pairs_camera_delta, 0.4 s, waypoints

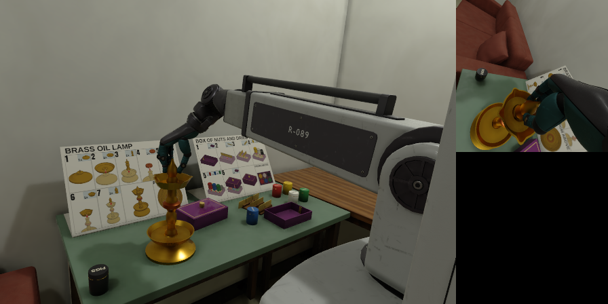R -157 47 795, -8 96 26, -100 -9 2, 22, tips 13 30 122, 21 68 123, 3 65 124, -12 59 119, -28 61 108. Base. Camera 493, 6 -97 -22

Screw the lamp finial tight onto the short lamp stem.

position x=-1 y=+0 z=+0 rotation rx=-5.8 ry=+46.1 rz=+9.9 grip=-15 thumb thumb_x=+3 thumb_y=+14 thumb_z=-4 index index_x=-1 index_y=-11 index_z=-2 middle middle_x=+0 middle_y=-5 middle_z=-2 ring ring_x=+0 ring_y=+0 ring_z=+0 | base forward=+0 left=+0 turn_left=+0.0
